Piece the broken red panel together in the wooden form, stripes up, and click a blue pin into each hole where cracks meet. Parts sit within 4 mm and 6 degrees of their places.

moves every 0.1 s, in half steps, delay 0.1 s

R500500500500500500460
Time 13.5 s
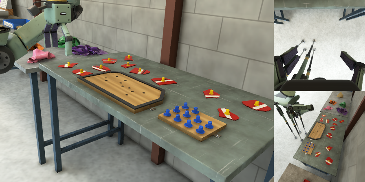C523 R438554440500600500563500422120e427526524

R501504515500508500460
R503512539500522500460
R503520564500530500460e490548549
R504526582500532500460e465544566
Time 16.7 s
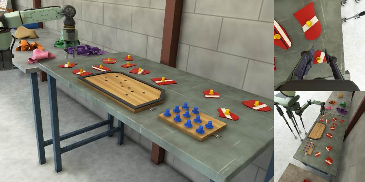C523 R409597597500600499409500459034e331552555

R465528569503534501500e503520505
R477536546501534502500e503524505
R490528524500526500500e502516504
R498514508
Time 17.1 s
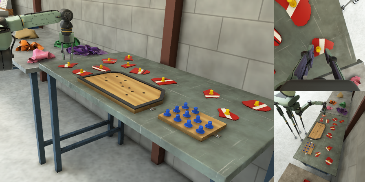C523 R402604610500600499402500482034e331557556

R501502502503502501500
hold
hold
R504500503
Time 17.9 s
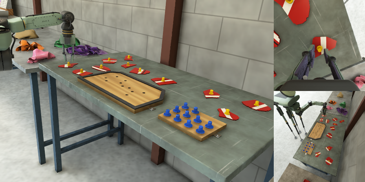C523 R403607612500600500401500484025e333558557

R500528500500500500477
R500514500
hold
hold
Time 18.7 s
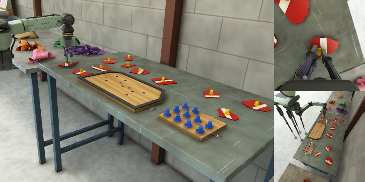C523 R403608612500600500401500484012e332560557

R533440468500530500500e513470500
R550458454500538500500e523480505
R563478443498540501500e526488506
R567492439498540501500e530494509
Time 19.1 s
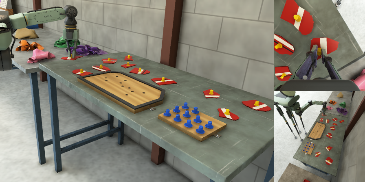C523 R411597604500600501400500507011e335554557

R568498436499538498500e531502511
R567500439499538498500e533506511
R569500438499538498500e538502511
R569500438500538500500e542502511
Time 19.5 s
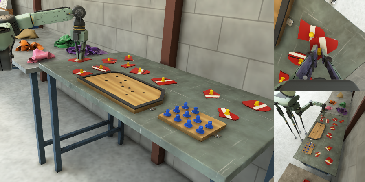C523 R426596591500600500406500535011e342554559

R566500437500538500500e546498509
R566502437500538500500e550500509
R568500436499538498500e552500508
R569500435497540499500e558500507
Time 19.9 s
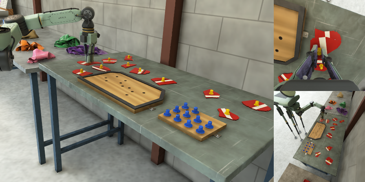C523 R441597577500600501420499560011e352553562

R569500438498540501500e562500505
R567500439500538500500e565502503
R567500439499538498500e562502501
R567500439499538498500e564500497
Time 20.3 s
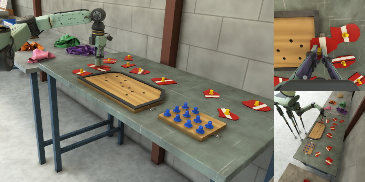C523 R456597564499600500441499581011e366553563

R566500437500538500500e570500494
R566500437500538500500e570500491
R568500436499538498500e573500488
R569500438499538498500e571500484
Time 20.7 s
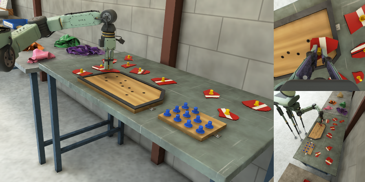C523 R470596550499600500466500594011e381553562

R567500439502538499500e574502481
R567500439502538499500e572500477
R566500437499538498500e570498474
R568498436499538498500
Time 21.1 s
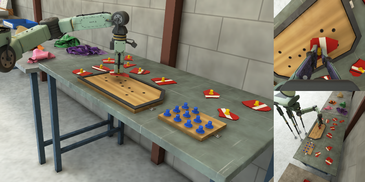C523 R485597537500600500494500600011e397553558

R565500440500536500500
R553500451500530500500
R537500464499522498500
R529500473499518498500
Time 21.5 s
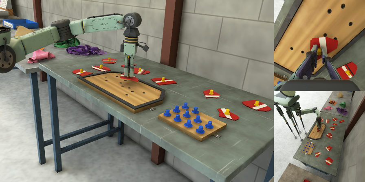C523 R497597525499600500519500598011e412554551

R525498475502516499500e542552482
R516500484502508499500e538576486
Re519550494
hold
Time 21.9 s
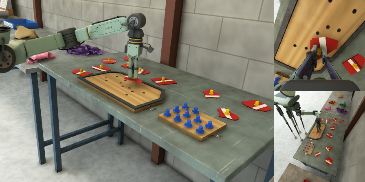C523 R502597521500600500528500596011e420563547

hold
hold
hold
R499500498 B501500500
R497500495 B502500501
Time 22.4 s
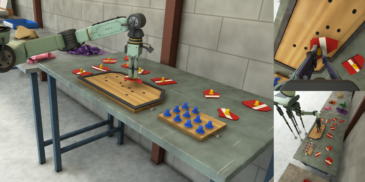C523 R502597521500600500527500596011e420565547

R496500493 B503501501
R495500491 B504501501
R496500488500502500500 B504501502
R495500487 B505500502
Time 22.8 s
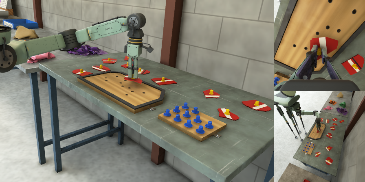C523 R502596521500600500527499596011e421565548

R494500485 B506501502
R493500483 B507501503
R492500481498502501500 B508501504
R493500479 B509501504
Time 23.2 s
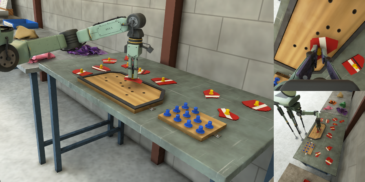C523 R502597521500600501527499596011e422565551

R493500474 B510502503
R490500473500502500500 B510502503
R488498474 B511502504
R489500472500502500500 B512502505
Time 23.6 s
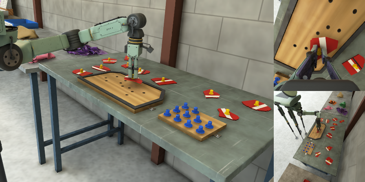C523 R502597521500600500528500596011e424566555

R488500470 B512502505
R488500470498502501500 B513502505
R488498465e504496498 B514502505
R488500465500502500500 B514502505
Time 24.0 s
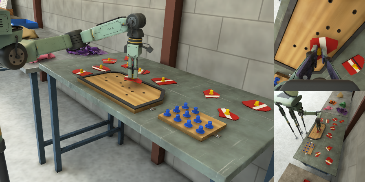C523 R502596521500600500527500596011e426567560

R487502464500504500500 B514502506
R484500463 B515502506
R484500463500502500500 B516502506
R485500460500502500500 B516503506
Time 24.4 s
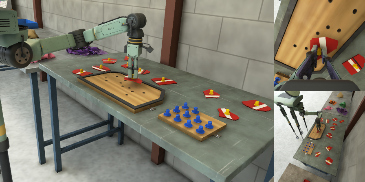C523 R502597521500600500528500596011e429567565

R485500460 B516503506
R484500461498502501500 B516503506
R484498458498504501500e508492493 B517502507
R484500458e510494493 B517502507
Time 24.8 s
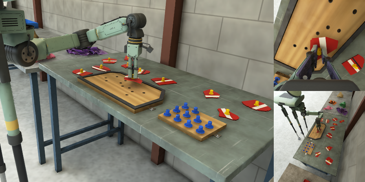C523 R502596521501600500527500596011e434567571

R484500458500502500500e511500492 B517503507
R484500458500502500500e511500492 B517503506
R483500457500504500500 B518503506
R484500458 B518503506
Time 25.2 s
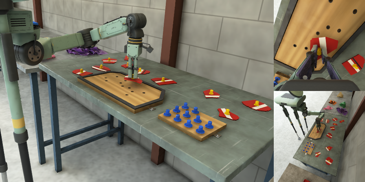C523 R502596521501600500527500596011e438567577

R484500458501502502500 B517503507
R483500459500502500500 B517503507
R483500457500504500500 B517502507
R484500458 B517502506
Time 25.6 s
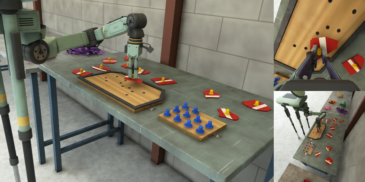C523 R502596521500600500527500596011e444566583

R485500460498502501500e514492488 B516503506
R483498459498502501500 B517503506
R484500463500502500500 B517503507
R486502462500504500500 B516502506
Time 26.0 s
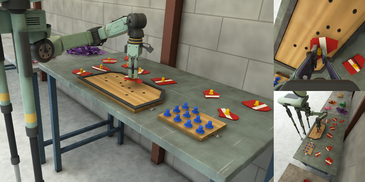C523 R502596521500600500527500596011e449565588

R486500462 B515502506
R486498462500502500500 B514502506
R486500466500502500500 B514502505
R486500466 B514502505
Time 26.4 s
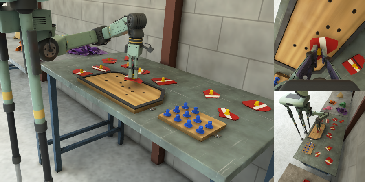C523 R502596521500600500528500596011e455565592

R489500467498502501500 B514502505
R488500470498502501500e513492486 B513502505
R488500470500502500500 B512502505
R489500472500502500500 B511502505
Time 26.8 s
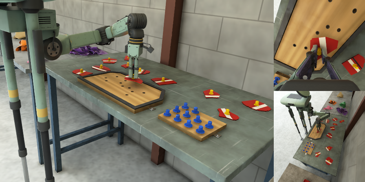C523 R502597521500600500528500596011e460564595

R490500473500502500500 B511502504
R489498476 B510502504
R491500480500502500500 B509502503
R492500481 B508501503
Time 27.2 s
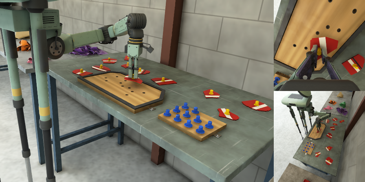C523 R502596521500600500527500596011e464563598

R494500481 B508501503
R495500482 B507501503
R495500487500502500500 B506501502
R493500488 B505501502
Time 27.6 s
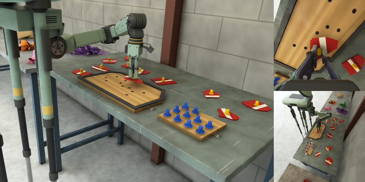C523 R502597521500600500527500596011e467563600

R497500490 B504501501
R498500492 B503500501
R497500495
R498500496 B501500501
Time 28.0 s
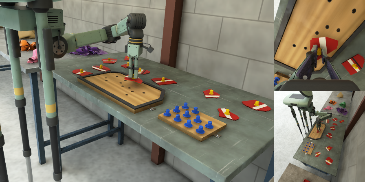C523 R502597521500600500528500596011e468563600

hold
hold
hold
R503500496
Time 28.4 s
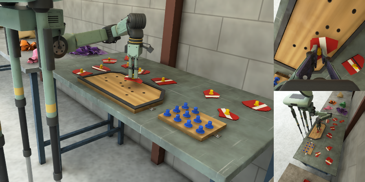C523 R502597521500600500528500596011e468563600

R520498482e507468487
R536496467500502500500e510438476
R543496461500516500500e517438464
R541498462499530498500e523474463
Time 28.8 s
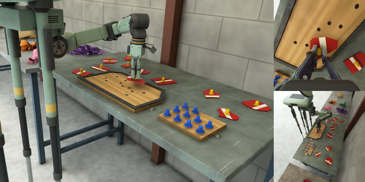C523 R506596517500600500528500596011e470556597

R544500460499536498500e530496459
R544502460499536498500e533506455
R546502459499538498500e532508453
R544508460499538498500e530510454
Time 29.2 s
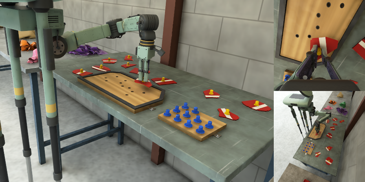C523 R515596509500600500550500587011e476553588

R538516466500536500500e525514462
R534524470500534500500e520516469
R522530481499524498500
R510530490499514498500
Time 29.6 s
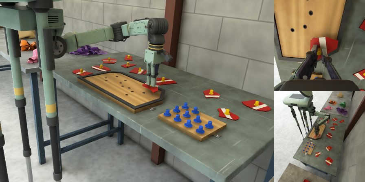C523 R524599502499600500572500570011e482556579

R502516499
R500504500
R500500500500500500500
hold
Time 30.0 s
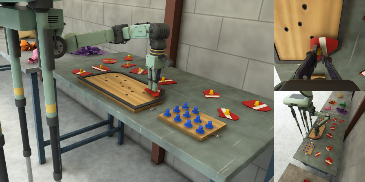C523 R525603500500600500576500565011e483558579

R500502500
R498508501
R498514501
R498514501
R500512500
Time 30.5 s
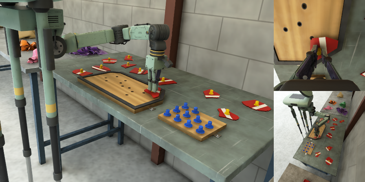C523 R525605500500600500576500565011e483559579

R504508500
R506504499
R504502500
hold
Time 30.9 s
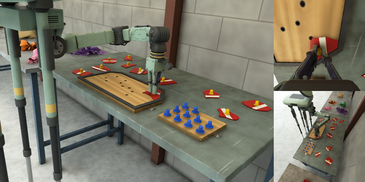C523 R526607500500600500576500565011e483560579

hold
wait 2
R500500500500500500512
hold
hold
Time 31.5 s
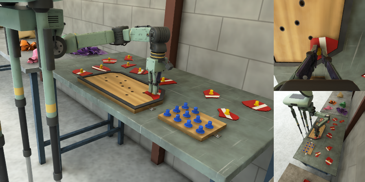C523 R526607500500600500576500565011e483561579

hold
hold
hold
R501486502
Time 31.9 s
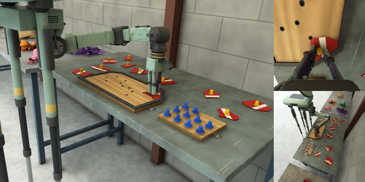C523 R526607500500600500576500565023e483561579

R498462505
R496452527500492500511e485470519
R490462562500478500500
R485480590500466500500
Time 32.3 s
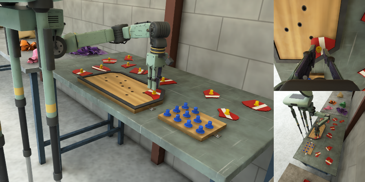C523 R526601503500600500575500567025e482557580

R483492603500462500500
R483498607500462500500e443502579
R483500607501462502500e438498575
R482500610501462502500e433494570
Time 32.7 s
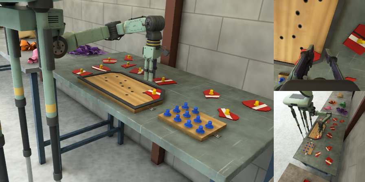C523 R522598523501600500554500584034e471557596

R483500607501464502500e427472562
R483500607501464502500e422470558
R481500608501464502500e426484552
R483500607500462500500
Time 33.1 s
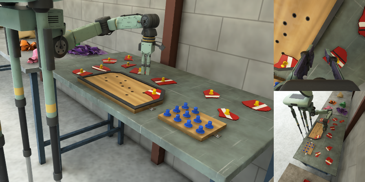C523 R518598547500600500529500596034e455553610

R482500610500462500500
R483500607500464500500e433504536
R484500609503462501500e435498531
R483500607503462501500e443500524
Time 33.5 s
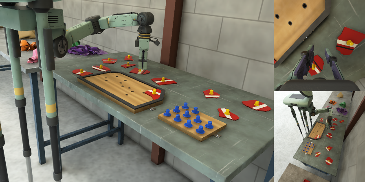C523 R514598571501600499501501600034e439553620

R483500607501462502500e442502522
R482500610500464500500e444502519
R483500607502464499500e447500515
R481500608502462499500e454498511
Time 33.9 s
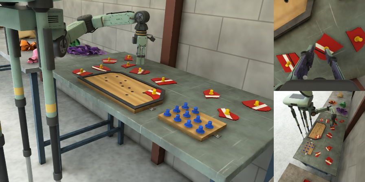C523 R510598594500600500474501597034e427554625

R483500607501464502500e464500508
R483500607501464502500e467500506
R483500607502462499500e473500505
R483500607502462499500e475502504
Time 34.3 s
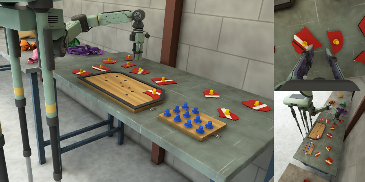C523 R506598617500600500448500586034e418554627

R483500607502464499500e486500503
R482500610501462502500e491498500
R482500610501462502500e499496498
R483500607502462499500e506496499
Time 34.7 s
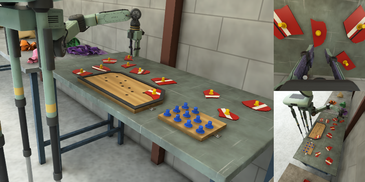C523 R502598640500600499426500568034e415554627

R483500607502464499500
R484504604502464499500
R487510598502462499500
R491520580503464501500
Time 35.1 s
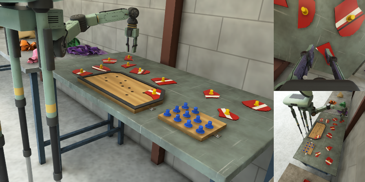C523 R498598664500600499410500544034e418555627

R494534556503464501500
R497534531503470501500
R499520512
hold
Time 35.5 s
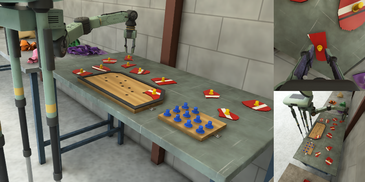C523 R496604676500600499402500520034e423558626

R502498499502500499500
hold
hold
R500520500500500500493e494502501
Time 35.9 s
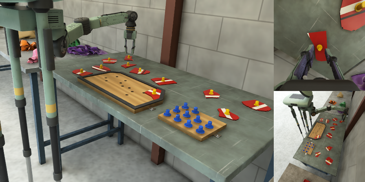C523 R496605677500600500402500519034e422558627

R497540499500500500489
R497540499
R500526500500502500471
hold
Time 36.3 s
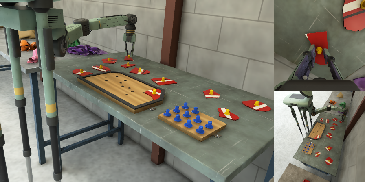C523 R496611677500600500402500519023e421560627

R500500500500500500500
hold
hold
hold
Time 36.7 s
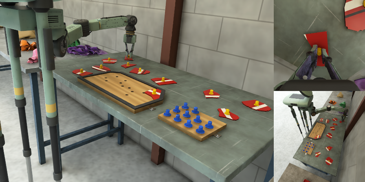C523 R496612677500600500402500519012e421561627

R498472496
R499446489
R502432470500496500500
R502438444500490500500e477466499
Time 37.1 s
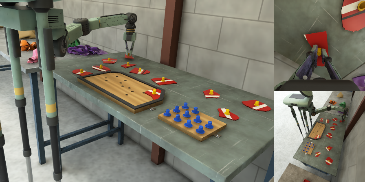C523 R496606676500600500402500519011e421558627

R501456418500488500500e460470501
R499482401498488501500e456486503
R501496393498488501500e463496504
R503500392498488501500e471496502
